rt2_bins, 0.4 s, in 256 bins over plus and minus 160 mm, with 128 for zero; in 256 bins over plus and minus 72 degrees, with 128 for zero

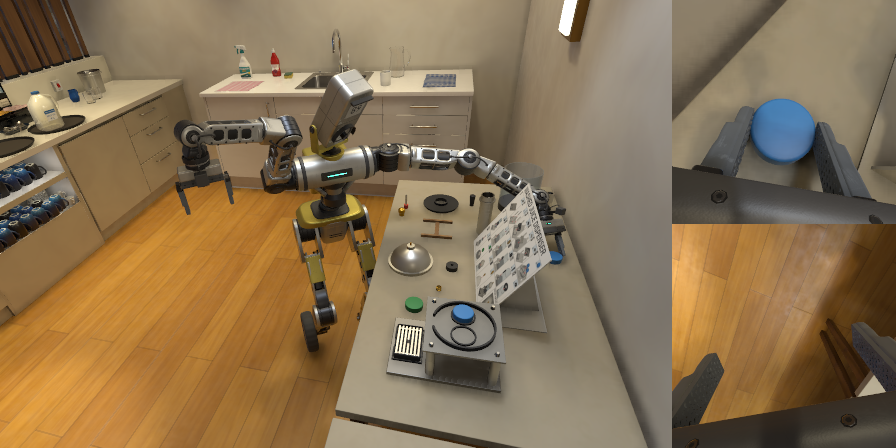R 346 -429 400, 0 0 -100, -10 100 0, 110. L 491 670 23, 76 -13 -64, -16 -99 0, 51. Base. Camera 1379 -291 941, -82 17 -55, 26 96 -8

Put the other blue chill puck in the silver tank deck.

0 128 128 128 128 128 128 0 128 128 148 128 128 128 160 128 128 128
